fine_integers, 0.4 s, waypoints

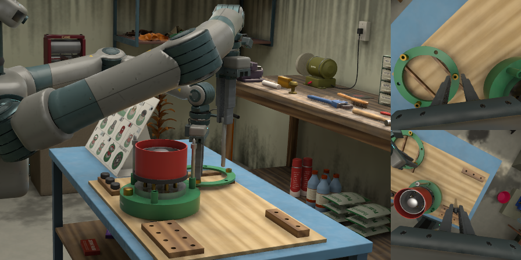R 618 -182 311, 1 -1 -100, 28 -96 1, 16. L 693 138 61, 0 0 -100, -53 -85 0, 33. Base. Camera -115 -1632 646, 40 89 -22, 92 -40 4
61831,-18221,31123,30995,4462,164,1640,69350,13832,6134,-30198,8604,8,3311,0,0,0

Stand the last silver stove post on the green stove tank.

50107,-10815,29469,30532,7297,13,926,69361,13846,6142,-30203,8606,-10,3311,0,-8,1
